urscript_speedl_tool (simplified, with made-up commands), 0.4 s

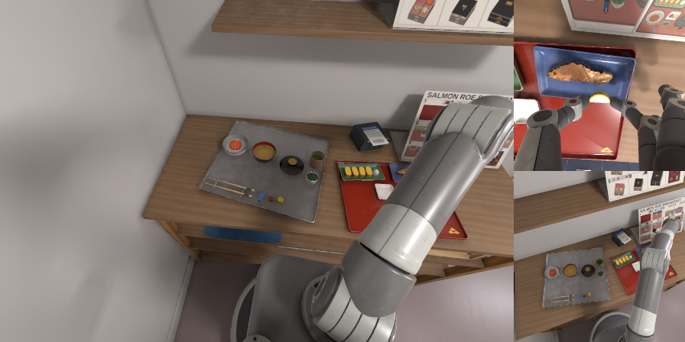R 701 702 470, -1 100 0, 100 1 -7, 36, tips 0 -30 176, 30 106 170, 0 29 178, -30 106 170. Base. Camera 766, 0 82 57, 100 0 0

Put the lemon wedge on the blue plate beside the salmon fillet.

speedl(in_tool([-0.001, 0.000, 0.012, 0.00, 0.00, -0.02]), a=5)
rq_move(220)
set_thumb([0.000, 0.000, 0.000])
set_index([0.000, 0.002, -0.002])
set_middle([0.000, 0.004, 0.000])
set_ring([0.000, 0.004, -0.003])
set_base([0.000, 0.000, 0.000])
